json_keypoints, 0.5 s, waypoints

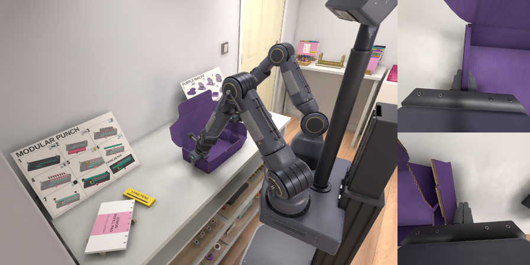R 460 -258 871, 0 3 -100, -19 -98 -3, 0. L 537 80 841, 46 -8 -88, -19 -98 -1, 9. Base. Camera -8 797 1594, 49 -69 -54, -84 -54 -6
{"right": {"points": [460.0, -262.0, 991.3, 462.0, -248.2, 871.6, 458.2, -267.9, 871.0]}, "left": {"points": [481.4, 90.2, 947.1, 534.0, 66.0, 841.0, 539.6, 95.0, 841.3]}, "base": [0.0, 0.0, 0.000]}

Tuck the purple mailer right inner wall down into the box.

{"right": {"points": [464.9, -244.0, 1039.5, 476.7, -181.9, 926.4, 458.6, -277.3, 914.4]}, "left": {"points": [480.6, 90.1, 940.1, 535.1, 65.9, 834.9, 540.7, 94.3, 835.3]}}
